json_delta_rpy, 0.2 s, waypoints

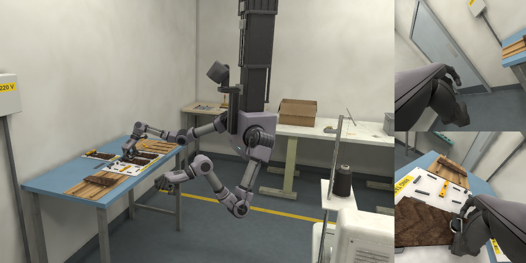R 658 -462 12, 0 9 -100, 83 55 5, 20, tips 16 23 108, 23 69 110, 5 45 62, -12 43 56, -28 40 51. L 548 301 132, 47 0 -88, -88 0 -47, 23, tips 15 -20 108, 23 -72 109, 5 -44 74, -11 -40 66, -27 -37 60. Base. Camera 727 1515 773, -25 -93 -28, -97 26 1

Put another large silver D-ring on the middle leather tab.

{"right": {"position": {"x": 4.1, "y": -2.4, "z": -2.0}, "rotation": {"roll": 0.7, "pitch": 0.7, "yaw": 0.0}, "grip": 0.05, "thumb": {"thumb_x": 1.0, "thumb_y": 5.0, "thumb_z": -1.0}, "index": {"index_x": 0.0, "index_y": -5.9, "index_z": -2.1}, "middle": {"middle_x": 0.0, "middle_y": 0.0, "middle_z": -0.1}, "ring": {"ring_x": 0.2, "ring_y": -0.7, "ring_z": 0.7}, "little": {"little_x": 0.2, "little_y": 0.1, "little_z": 0.0}}, "left": {"thumb": {"thumb_x": -0.3, "thumb_y": -0.1, "thumb_z": 0.3}, "middle": {"middle_x": 0.0, "middle_y": 0.0, "middle_z": 0.1}, "ring": {"ring_x": -0.3, "ring_y": 0.0, "ring_z": -0.6}, "little": {"little_x": -0.2, "little_y": 0.1, "little_z": 0.0}}}
